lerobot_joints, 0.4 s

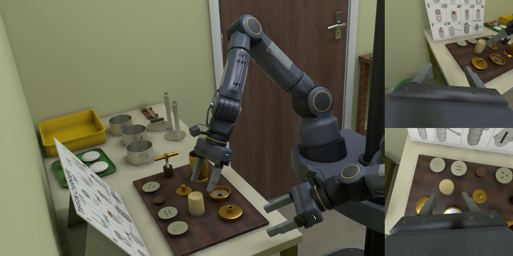R joints 2 35 28 104 -66 38 51, 545 -75 98, 48 12 -87, 25 -97 0, 64. L joints 74 49 76 136 26 -25 85, 473 174 101, 79 -42 -44, -47 -88 0, 82. Torso joints 457. Base. Camera 933 917 786, -32 -84 -43, -91 40 -10
{"right_j1.pos": 2.3, "right_j2.pos": 34.8, "right_j3.pos": 28.2, "right_j4.pos": 103.5, "right_j5.pos": -66.3, "right_j6.pos": 38.0, "right_j7.pos": 50.5, "right_grip.pos": 58, "left_j1.pos": 74.0, "left_j2.pos": 48.5, "left_j3.pos": 75.7, "left_j4.pos": 136.0, "left_j5.pos": 26.5, "left_j6.pos": -25.4, "left_j7.pos": 85.0, "left_grip.pos": 75, "t1.pos": 456.8, "forward.pos": 0.0, "left.pos": 0.0, "turn_left.pos": 0.0}

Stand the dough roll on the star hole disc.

{"right_j1.pos": 1.1, "right_j2.pos": 37.8, "right_j3.pos": 26.7, "right_j4.pos": 101.5, "right_j5.pos": -68.2, "right_j6.pos": 37.3, "right_j7.pos": 51.9, "right_grip.pos": 58, "left_j1.pos": 74.0, "left_j2.pos": 48.5, "left_j3.pos": 75.7, "left_j4.pos": 136.0, "left_j5.pos": 26.5, "left_j6.pos": -25.4, "left_j7.pos": 85.0, "left_grip.pos": 75, "t1.pos": 456.7, "forward.pos": 0.0, "left.pos": 0.0, "turn_left.pos": 0.0}
